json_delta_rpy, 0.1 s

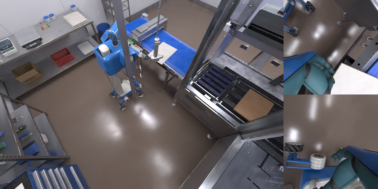R 128 -223 427, 21 71 -68, -61 -44 -65, 96, tips 15 -12 123, 21 106 124, 4 106 125. L 582 -33 807, 97 -14 -19, 19 -3 98, 7, tips 21 -44 81, 21 -66 125, 4 -66 125. Base. Camera -449 -1180 2336, 27 38 -89, 78 -63 -3

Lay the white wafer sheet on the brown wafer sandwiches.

{"left": {"position": {"x": 7.9, "y": -0.8, "z": -0.3}, "grip": 0.07}}
